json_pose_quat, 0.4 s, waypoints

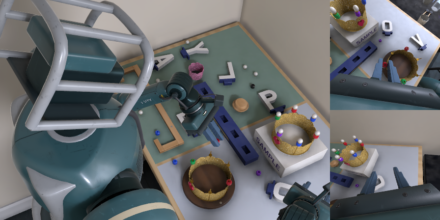R 558 -219 139, 73 35 -59, 43 -90 -1, 47. L 407 43 130, 35 -52 -78, -84 -54 -2, 15. Base. Camera -2 -488 1145, 25 55 -80, 90 -43 -1
{"right": {"position": [0.558, -0.219, 0.139], "rotation": [0.102, -0.872, -0.193, -0.439], "gripper": 0.047}, "left": {"position": [0.407, 0.043, 0.130], "rotation": [0.152, 0.825, -0.457, 0.294], "gripper": 0.015}, "base": [0.000, 0.000, 0.000]}

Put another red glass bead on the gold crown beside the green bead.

{"right": {"position": [0.559, -0.219, 0.140]}, "left": {"position": [0.385, 0.034, 0.124], "rotation": [0.160, 0.819, -0.468, 0.291], "gripper": 0.000}}
